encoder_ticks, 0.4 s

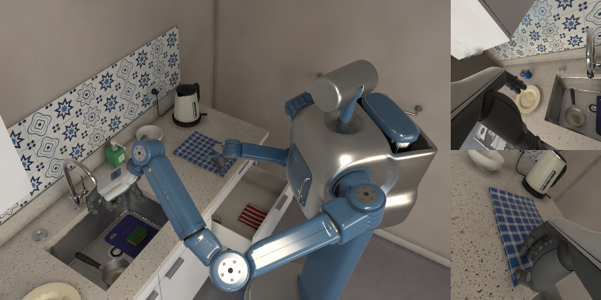R joints -27 13 16 135 -19 -104 76, 336 -520 955, 0 0 -100, 1 -100 0, 38, tips 21 37 176, 33 96 178, 9 96 178, -14 57 94, -30 56 85. L joints 78 13 -60 88 41 -99 58, 832 -45 1355, 0 0 -100, -100 0 0, 136, tips 21 16 175, 34 -148 177, 9 -149 178, -14 -57 94, -30 -56 85. Torso joints 607. Camera 726 867 2432, -21 -70 -68, -97 25 5
1739,2192,2233,3586,1837,863,2911,38,21,37,176,33,96,178,9,96,178,-14,57,94,-30,56,85,2930,2196,1366,3049,2513,926,2703,136,21,16,175,34,-148,177,9,-149,178,-14,-57,94,-30,-56,85,607

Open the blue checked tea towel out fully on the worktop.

1738,2189,2231,3579,1834,871,2914,39,21,36,176,33,97,178,9,97,178,-14,57,94,-30,56,85,2930,2196,1365,3048,2513,926,2703,136,21,16,175,33,-148,177,8,-149,178,-14,-57,94,-30,-56,85,607
